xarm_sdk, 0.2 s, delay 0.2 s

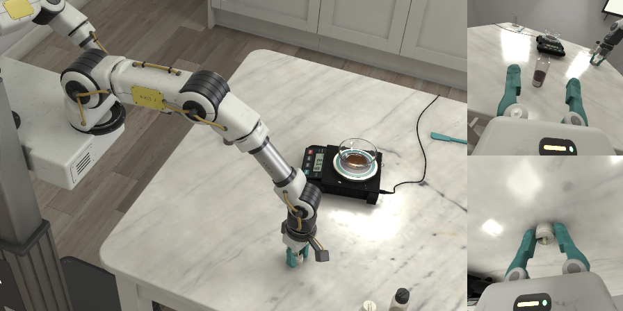R 81 -682 18, 0 0 -100, -94 35 0, 26. L 378 -259 109, 13 -99 -5, -99 -13 0, 72. Camera -860 -933 1265, 66 29 -69, 42 -91 1
right.set_servo_cartesian([80.7, -682.0, 18.5, 180.0, 0.0, -110.5])
right.set_gripper_position(311)
left.set_servo_cartesian([377.7, -259.1, 109.0, -176.0, -87.2, -86.3])
left.set_gripper_position(850)

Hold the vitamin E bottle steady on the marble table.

right.set_servo_cartesian([83.5, -678.4, 31.8, 179.9, 0.1, -106.9])
right.set_gripper_position(224)
left.set_servo_cartesian([378.2, -260.8, 106.9, -177.1, -87.2, -85.3])
